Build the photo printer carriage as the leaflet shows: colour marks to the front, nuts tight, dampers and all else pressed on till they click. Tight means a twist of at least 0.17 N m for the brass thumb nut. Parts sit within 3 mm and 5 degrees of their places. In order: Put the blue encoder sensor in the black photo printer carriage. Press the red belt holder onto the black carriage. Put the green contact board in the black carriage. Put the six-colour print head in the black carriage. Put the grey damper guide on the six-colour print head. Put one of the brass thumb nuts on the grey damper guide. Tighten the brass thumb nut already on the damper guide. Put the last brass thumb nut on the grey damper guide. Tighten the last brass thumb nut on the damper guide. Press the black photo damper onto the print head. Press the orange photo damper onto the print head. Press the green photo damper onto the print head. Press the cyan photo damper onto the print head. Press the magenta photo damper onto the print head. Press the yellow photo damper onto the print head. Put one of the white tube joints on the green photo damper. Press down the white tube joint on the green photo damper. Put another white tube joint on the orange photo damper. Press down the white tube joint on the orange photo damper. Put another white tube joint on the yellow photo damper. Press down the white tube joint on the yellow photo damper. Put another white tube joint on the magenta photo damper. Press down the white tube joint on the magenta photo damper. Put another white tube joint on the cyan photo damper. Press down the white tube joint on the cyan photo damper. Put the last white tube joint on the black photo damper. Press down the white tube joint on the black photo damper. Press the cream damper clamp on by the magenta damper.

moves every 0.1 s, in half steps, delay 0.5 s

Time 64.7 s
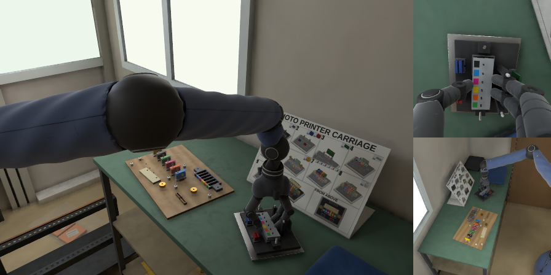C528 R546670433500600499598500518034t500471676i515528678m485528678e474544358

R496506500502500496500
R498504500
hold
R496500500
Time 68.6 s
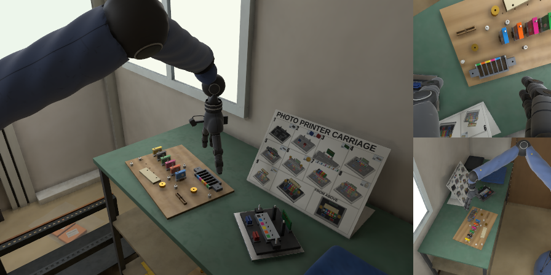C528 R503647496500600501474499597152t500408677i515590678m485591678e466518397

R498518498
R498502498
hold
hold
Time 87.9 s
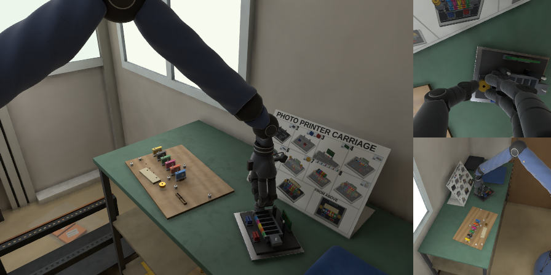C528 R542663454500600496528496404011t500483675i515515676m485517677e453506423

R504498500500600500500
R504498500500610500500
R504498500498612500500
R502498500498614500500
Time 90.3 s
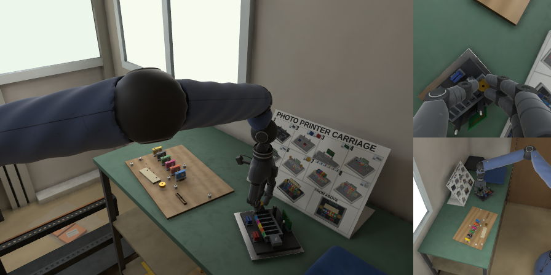C528 R542665451503600504563495577011t500482675i515515676m485515676e475544365

Rt500512495i500493497m500491496
Rt500504499i500498499m500497499
Rt500499500i500501500m500501500
Rt500498500i500502500m500502500
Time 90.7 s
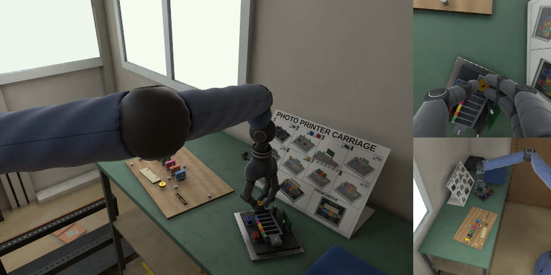C528 R542665451503600503585496553011t500482675i515515677m485516676e476550363

Rt500497499i500503500m500503500
Ri500504500m500503500
Ri500503500
hold
R496496500498494500500t500498501i500503501m500502501
R498490498496474504500i500503501m500503501
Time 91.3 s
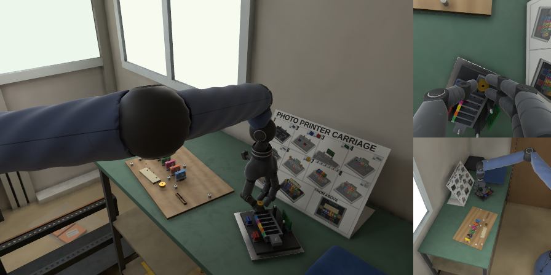C528 R542664451504600503585495553015t500479676i515516677m485517677e476550363

R500484498496452508500t500498501i500503501
R500484498496426506500i500502501
R498486498498408500500i500502500m500502500
R498490498500400500500t500499500
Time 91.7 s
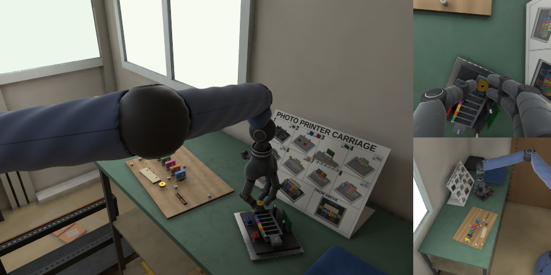C528 R542664452504600503585495553020t500478675i515520677m485520677e476550363

R498492498500396500500i500501500
R500496500500396500500
R500498502500398500500
R500498502502396498500
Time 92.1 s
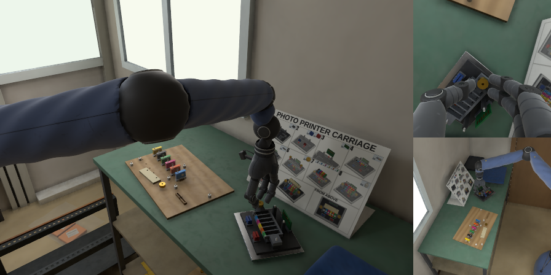C528 R542662451499600501561499579025t500476676i515523678m485523678e476544368

R498498500502392498500
R498496500500392500500
R498496502500390500500
R498498502502390498500
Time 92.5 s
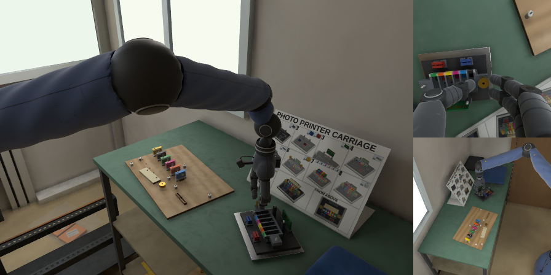C528 R542661451499600501487499599027t500475676i515524678m485524678e473534373

R498498502502390498500e487476548
R498496502500392500500
R498498502500392500500
R496502502502390498500
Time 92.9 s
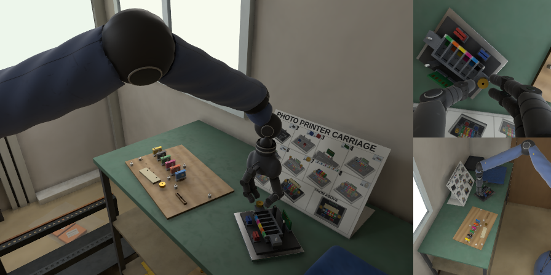C528 R543661451499600501419499559027t500475676i515524678m485524678e469523381

R496508500502390500500
R496512498502392500500
R496512500502394500500
R496508500502424498500e497508538
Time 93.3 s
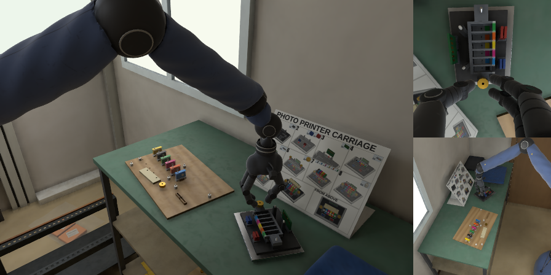C528 R543661452499600500402499480027t500475676i515524678m485524678e465515391

R496502500502470498500
R498496500502494500500
R498496498
Rt500501500i500499500m500499500
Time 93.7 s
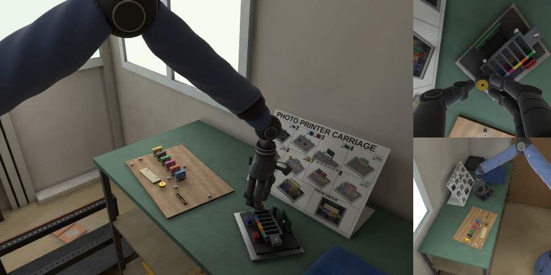C528 R543663452499600500449500414027t500475676i515524678m485524678e460509404

R498494502t500509500i500490500m500491500
R500490502t500503500i500498500m500499500
R502490502500516500500t500508497i500492497m500495498
R502492502500538500500t500514493i500486494m500491496
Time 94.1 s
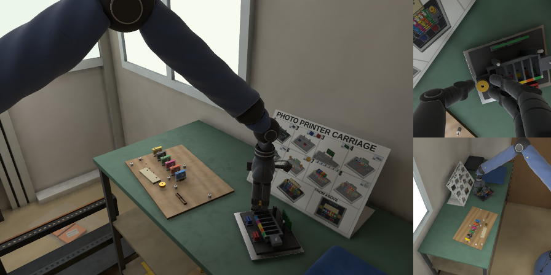C528 R542664452500600501482501402027t500475676i515524678m485524678e458508408

R500496500498564500500t500517492i500486494m500487495
R500496496498588500500i500490496
R500496496500600500500t500516493i500488496m500486495
R498496498500604500500
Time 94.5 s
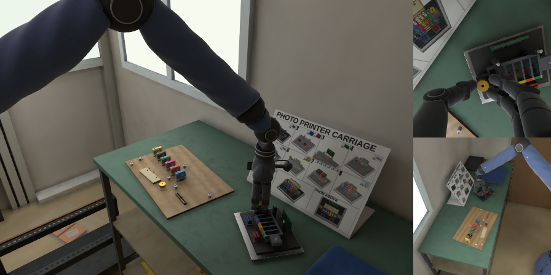C528 R543664452499600501482501402020t500479677i515523679m485519678e458508407

R498496498498602500500t500516494i500489497
R498496500498602500500m500486495e529550465
R498496500498602500500
R498496500500604500500t500516493i500488495
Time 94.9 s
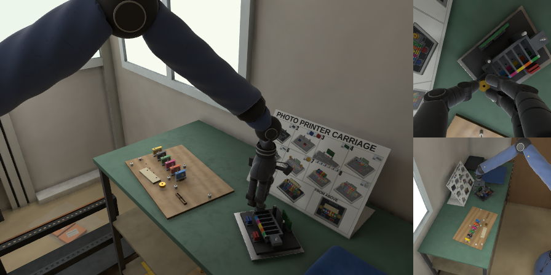C528 R543664453499600501440500420011t500484674i515515676m485518676e461510401

R496498500500604500500t500516493i500487495m500484494
R496498500500602502500
R496500502498602502500t500509497i500488496m500488496
R498502502498604500500t500507498i500490497m500491497
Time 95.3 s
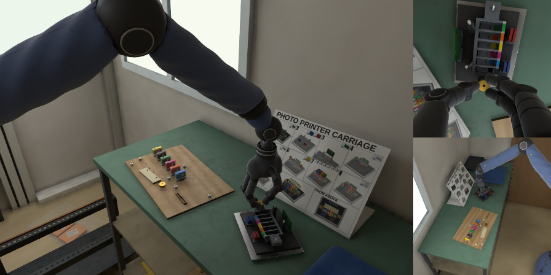C528 R544664452500600501401500486010t500484674i515515676m485517677e466517390

R498502502500604500500
R498504502500602500500t500509496i500490495m500490496
R498504502500602500500
R498502504500602500500
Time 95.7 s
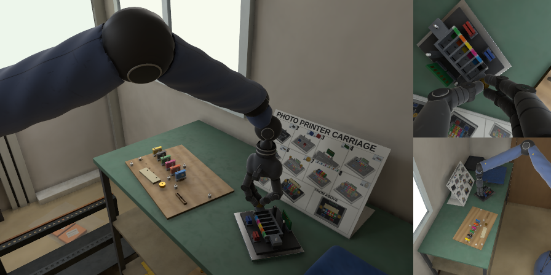C528 R543663451499600502420499560000t500492672i515513676m485513676e470526380

R498502504500602500500
R498502504500602500500
R498502504500602500500e514560494
R498502504500600500500
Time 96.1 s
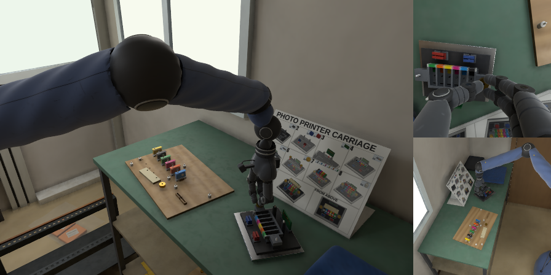C528 R543663451499600501486499599000t500491672i515513677m485513676e473535374

R498502504500600498500
R498502504500598498500
R498502504502576498500
R498500504502536498500
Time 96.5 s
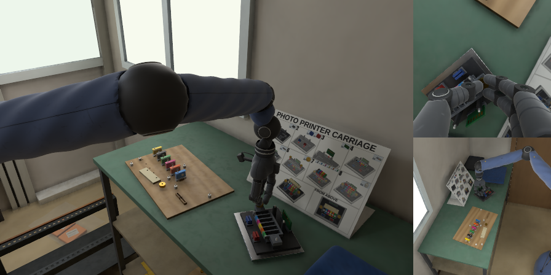C528 R542663451499600500560500580000t500491673i515512676m485512676e476545369

hold
R498502504500500500500
hold
hold
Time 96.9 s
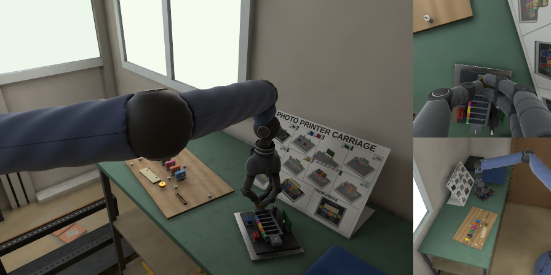C528 R542663451499600500599501517000t500490673i515512676m485512676e478554367

Rt500508497i500492497m500492497
Rt500499500i500500499m500500499
Rt500488503i500509501m500509501
Rt500484504i500512502m500512502
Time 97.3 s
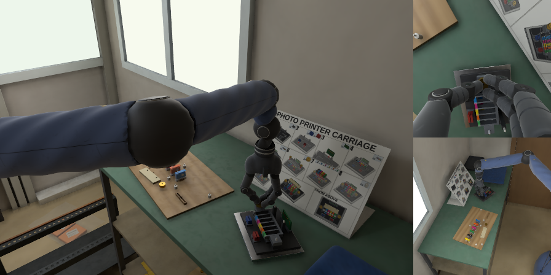C528 R542663452499600501600501500000t500491673i515512676m485512676e478556366

Rt500482505m500511503
Rt500482505m500506501
Rt500494501m500502500
R498494500t500501500
R498490500500488498500e500488516
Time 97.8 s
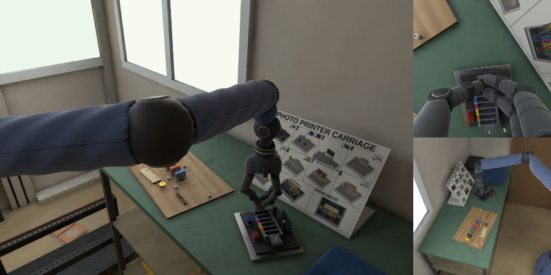C528 R542663452499600501600501500002t500490672i515514676m485514676e478556366

R498486500500466498500e495460526
R496482498500442500500e493452528
R496482498500420500500
R498486498502406500500
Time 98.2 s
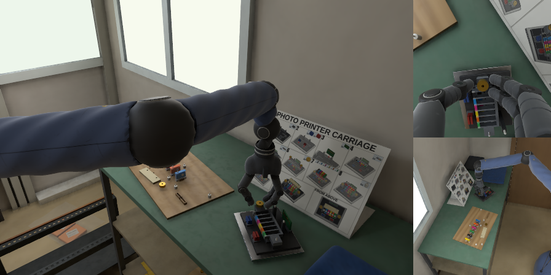C528 R542664452499600501600501500031t500471677i515524678m485524678e478556366

R500494498502398500500
R500496498500396500500
R498498500500398500500
R498498500500398500500
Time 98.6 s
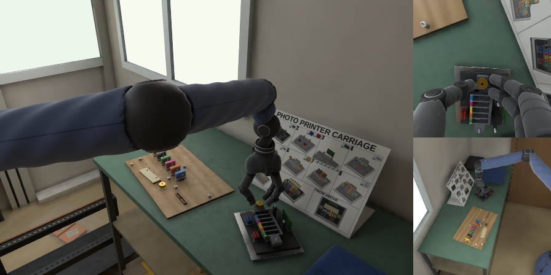C528 R542662452499600500597500525028t500474677i515524678m485524678e477548368

R500498500500398500500
R500496500502398500500
R500498500502396500500
R500498500502398500500
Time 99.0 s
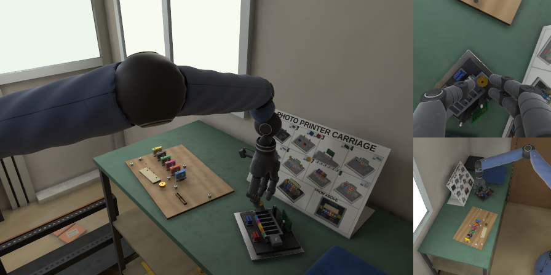C528 R543660451499600501554500584028t500474677i515524678m485524678e474538371

R498498502502398498500
R498496500500398498500
R498496500500398500500
R498498502502398500500
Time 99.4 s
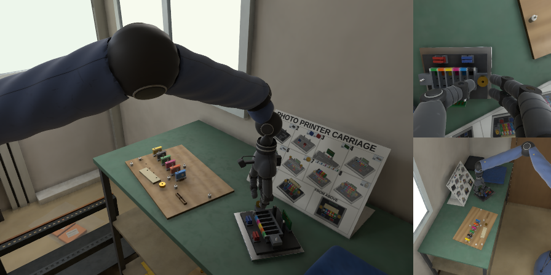C528 R543660451499600501479499598028t500474677i515524678m485524678e471528377

R498498502502396500500
R498496500502396500500
R496496502502398498500
R496500502502398498500
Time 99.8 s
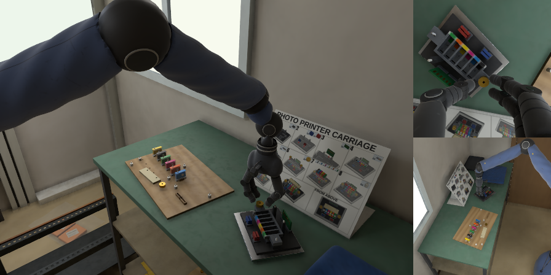C528 R543660452499600500416499554028t500474677i515524678m485524678e467519386

R496506500502398500500
R496512500502398500500
R496514500502398500500
R496510500502418500500
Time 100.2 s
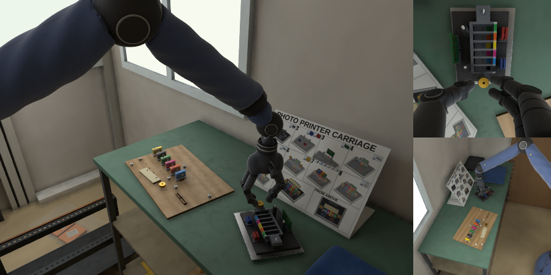C528 R543660452499600500402499478028t500474677i515524678m485524678e462511396

R496502500502458500500
R498496498
hold
hold
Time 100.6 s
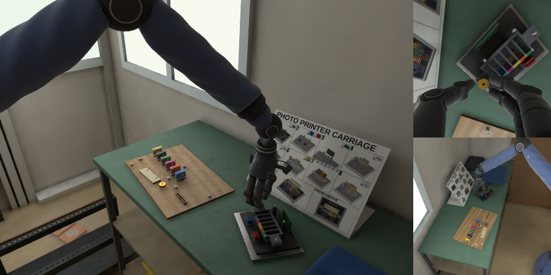C528 R543662453499600500446500416028t500474677i515524678m485524678e458507408

Rt500508500i500493500m500493500
Rt500503499i500499500m500499500
Rt500509497i500494498m500494498
Rt500505500i500495500m500495500
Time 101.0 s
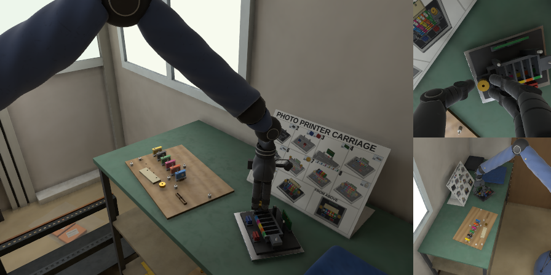C528 R543664453499600501482500402028t500474677i515524678m485524678e456507414

Rt500499501i500496501m500496501
Rt500500501i500501501m500501501
Rt500509496i500496498m500495498
Rt500518492i500490495m500489495
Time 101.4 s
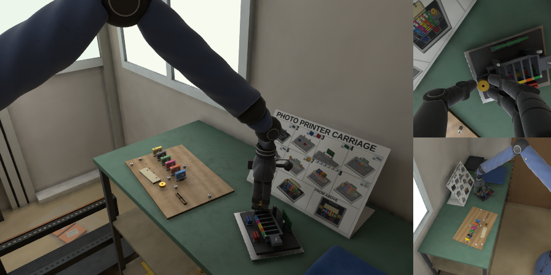C528 R543664453499600501481501402020t500479677i515520678m485521678e456507414

Rt500521490i500486494m500485494
Rm500486494
R498496496500510500500t500520491i500487495m500485494e512518496
R500496498498530500500e516522486
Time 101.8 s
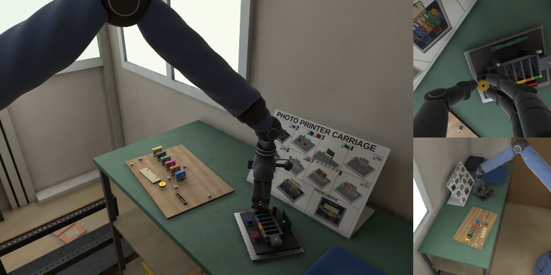C528 R543663453499600501481501402017t500479677i515518678m485519678e456506414

R500496498498556500500
R500496498500582500500
R500496498500598500500
R500496498498602500500
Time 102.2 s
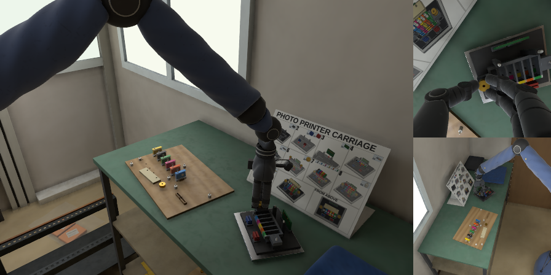C528 R543664453499600501481501402011t500483675i515515676m485517677e456507414

R500496498498602500500
R498496498498604500500
R498496498498604500500
R498494500498602500500
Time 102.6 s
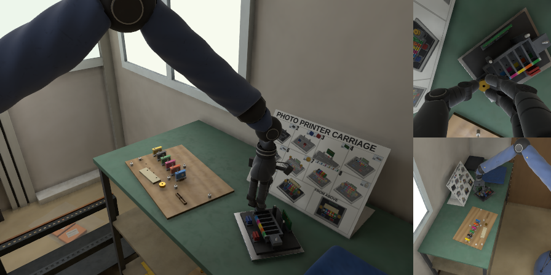C528 R543664453499600501444500417011t500483675i515515676m485517677e459509406

R498494500498602500500
R498494500498602500500
R498494502498602500500
R498494502500604498500
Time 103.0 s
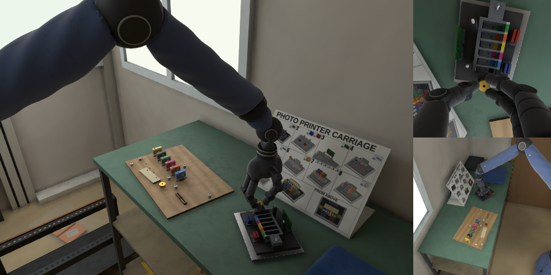C528 R543664452499600501402499481011t500483675i515515677m485517677e464514395

R498494504500604498500
R498494504500602500500
R498494506500604500500
R498496506500604500500
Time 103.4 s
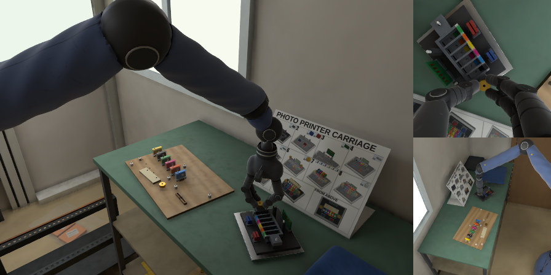C528 R543664451499600501417499556010t500484675i515516677m485517677e468521385

R498496506500602500500
R498496506500602500500e518562493
R498498506500602500500t500514494m500491497
R498502506500604500500
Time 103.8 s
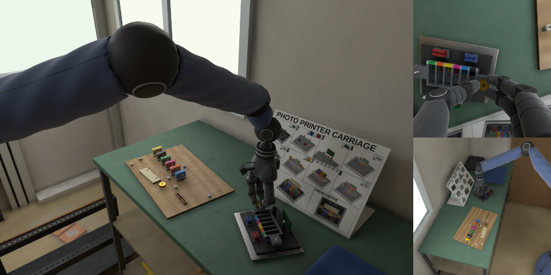C528 R543664451499600501481499598010t500484675i515516677m485516677e472531377

R498502506500602500500t500510496i500490496m500492497
R498502506500598500500
R498502506500584498500t500512495i500489496m500491496
R498502506500544498500
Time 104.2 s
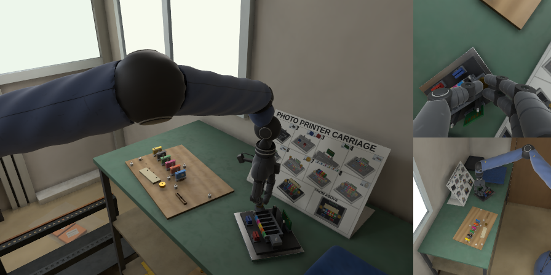C528 R542663451499600501556500583000t500491672i515513676m485512675e475541371

hold
hold
Rt500511495i500490496m500492496
Rt500506497i500494497m500495498
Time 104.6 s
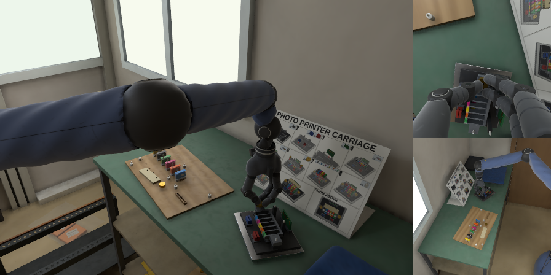C528 R542663451498600501598501520000t500490673i515512676m485511676e477550368

Rt500496501i500503500m500504500
R498504504500500498500t500486503i500510501m500511502
Rt500484504i500512502m500513502
R498502504t500482505m500509502
Rt500481506
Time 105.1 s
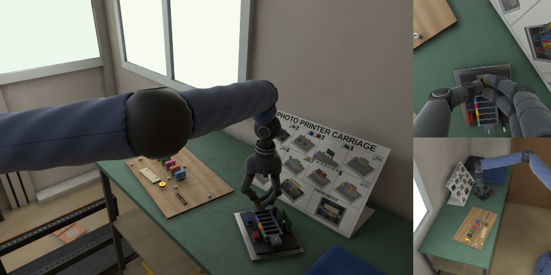C528 R542663451499600500600501500000t500490673i515512676m485511676e477553367

hold
R496494500500496500500t500499500
R496488500500480500500t500504499
R498484500500458500500t500505499
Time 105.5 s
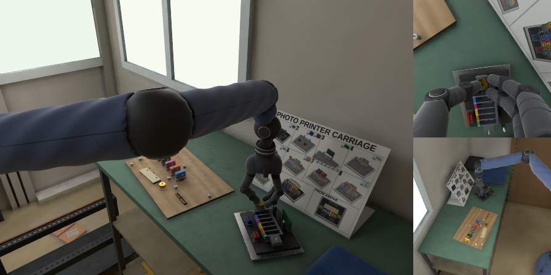C528 R542663452499600500600501499014t500485673i515521677m485522677e477553367

R498482500500432500500
R498484498500412500500
R498488498500404500500
R498494498502400500500
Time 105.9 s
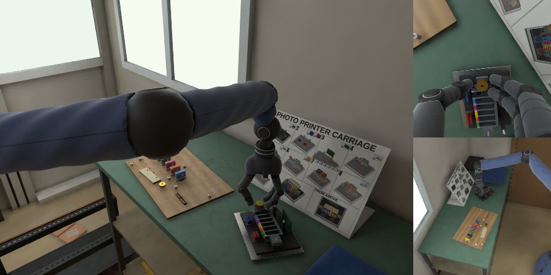C528 R542664452499600500600501503031t500470678i515524678m485524678e477553367

R500496498502398500500
R500498498500398500500
R498498500500398500500
R498498502502396500500
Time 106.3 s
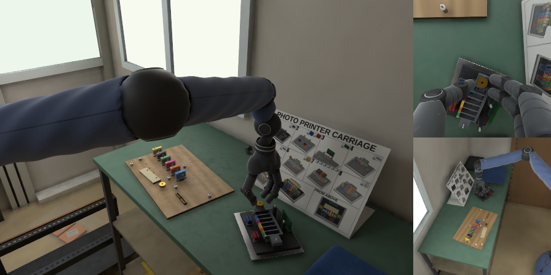C528 R542661452499600500584501555027t500474677i515524678m485524678e476545369

R500496500502394500500
R500498500500392500500
R500498502500394500500e489474546
R498498502502392500500
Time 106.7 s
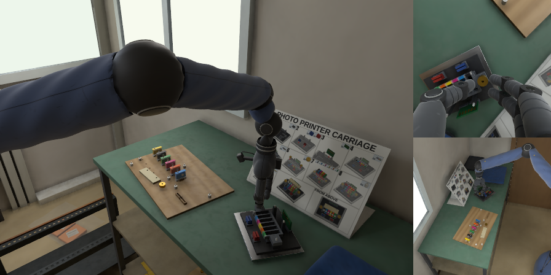C528 R543660451499600500521500598027t500474677i515524678m485524678e473536373

R498498500502390500500
R498496500502390500500
R498496502502388500500
R498498502502388500500
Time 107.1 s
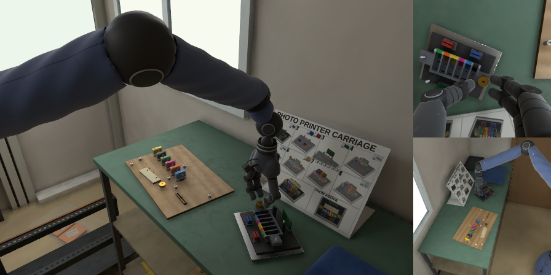C528 R543660452499600500444499583027t500474677i515524678m485524678e470526380

R498498502502390500500
R496502502502390498500
R496508500502388498500
R496512500502388500500
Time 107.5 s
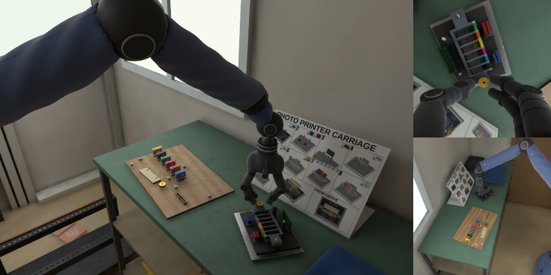C528 R544660452499600500401499513027t500474677i515524678m485524678e466517389

R496514500502394500500
R496508498502432500500
R496500498502476500500
hold
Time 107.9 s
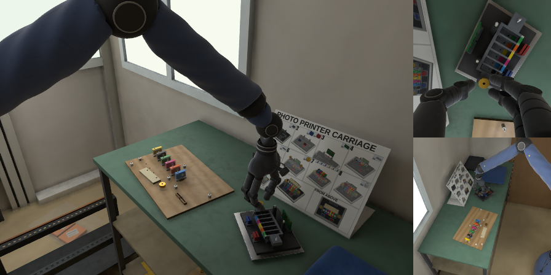C528 R543661453499600500425499433027t500474677i515524678m485524678e461510401

hold
Rt500504500i500497500m500497500
R500496500500500500500t500511500i500490500m500490500
Rt500505498i500497499m500496499
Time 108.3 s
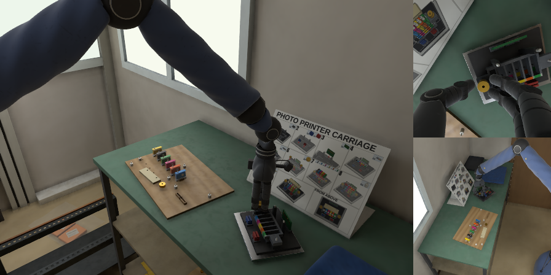C528 R543664453499600500479500402027t500474677i515524678m485524678e457507413

Rt500501500i500499500m500498500
Rt500503499i500499500m500498499
Rt500512496i500492498m500491497
Rt500519492i500486495m500485495
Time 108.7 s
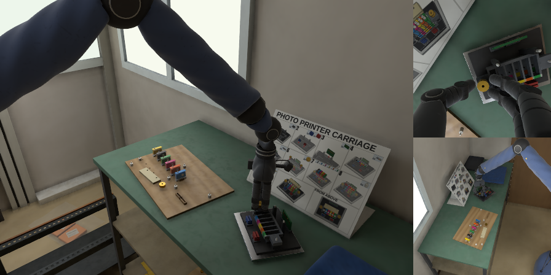C528 R543664453499600501479500402023t500477677i515523678m485522678e457507412

Rt500523490i500485494m500482493
R496496498500502500500i500488495m500482493
R496496498500520500500t500519492i500491497m500484494
R496498498498542498500t500521491i500489496m500482493
